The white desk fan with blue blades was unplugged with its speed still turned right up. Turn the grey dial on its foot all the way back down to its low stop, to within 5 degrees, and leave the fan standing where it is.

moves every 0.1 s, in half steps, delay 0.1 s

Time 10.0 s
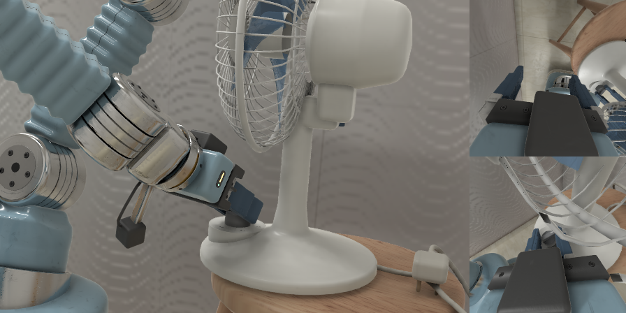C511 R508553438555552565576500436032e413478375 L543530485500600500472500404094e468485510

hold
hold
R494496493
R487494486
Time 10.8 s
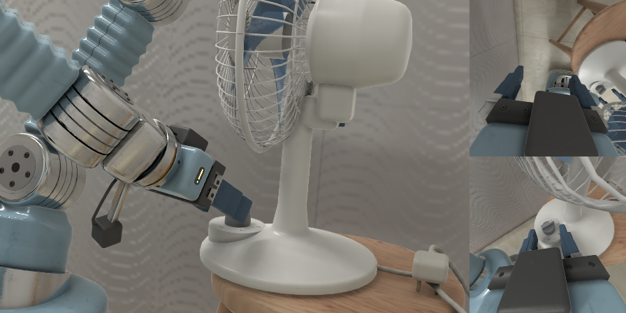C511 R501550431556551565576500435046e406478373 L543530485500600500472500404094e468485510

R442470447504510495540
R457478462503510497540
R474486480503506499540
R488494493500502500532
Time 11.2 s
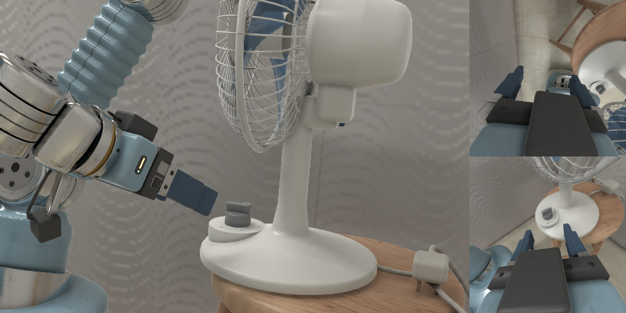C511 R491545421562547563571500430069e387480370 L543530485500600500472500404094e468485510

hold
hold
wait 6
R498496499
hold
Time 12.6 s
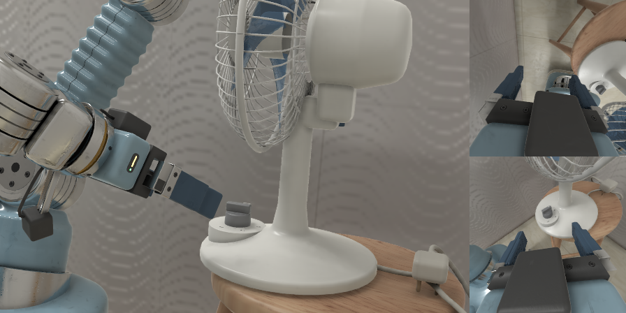C511 R490545420562547562571500429094e384480370 L543530485500600500472500404094e468485510

hold
hold
hold
hold
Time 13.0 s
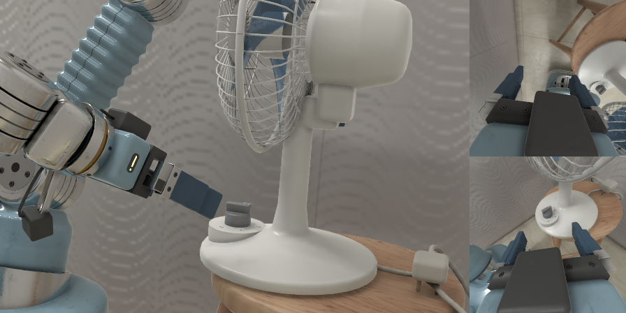C511 R491545420562547562571500429094e384480370 L543530485500600500472500404094e468485510

done
